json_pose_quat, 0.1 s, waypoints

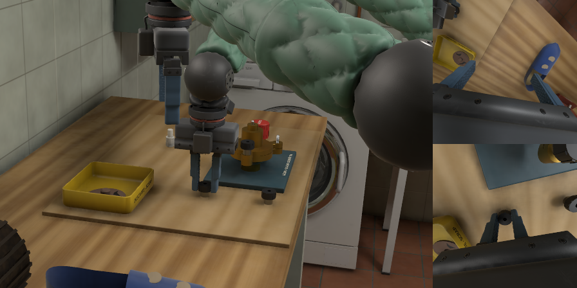R 678 -253 32, 0 0 -100, -94 34 0, 25. L 765 -57 247, 0 0 -100, 0 100 0, 110. Camera 854 987 553, -15 -93 -33, -99 14 4
{"right": {"position": [0.678, -0.253, 0.032], "rotation": [0.001, -0.576, 0.818, 0.000], "gripper": 0.025}, "left": {"position": [0.765, -0.057, 0.247], "rotation": [0.001, 0.000, -1.000, -0.002], "gripper": 0.110}}

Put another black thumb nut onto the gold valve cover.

{"right": {"rotation": [0.001, -0.577, 0.817, 0.000], "gripper": 0.000}, "left": {"rotation": [0.001, 0.000, -1.000, -0.001]}}
